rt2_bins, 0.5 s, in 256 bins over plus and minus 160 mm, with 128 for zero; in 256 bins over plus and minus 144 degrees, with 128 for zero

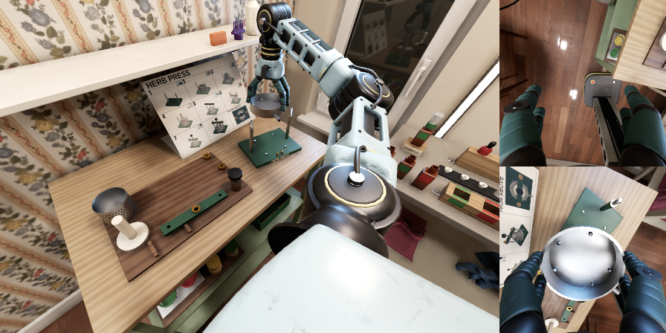R 389 -606 228, 0 1 -100, -99 -15 0, 109, tips 19 -62 132, 19 62 132, -19 62 132, -19 -63 132. L 388 238 245, 0 0 -100, 0 -100 0, 112, tips 19 66 131, 19 -66 131, -19 -66 131, -19 66 131. Base. Head -56 47. Camera 98 -68 550, 38 -57 -73, -83 -56 0

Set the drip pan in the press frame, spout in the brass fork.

0 123 116 53 128 128 134 40 127 128 128 129 128 128 129 129 128 129 128 128 128 128 128 128 128 128 0 128 128 128 128 128 128 128 128 128 128 128 128 128 128 128 128 128
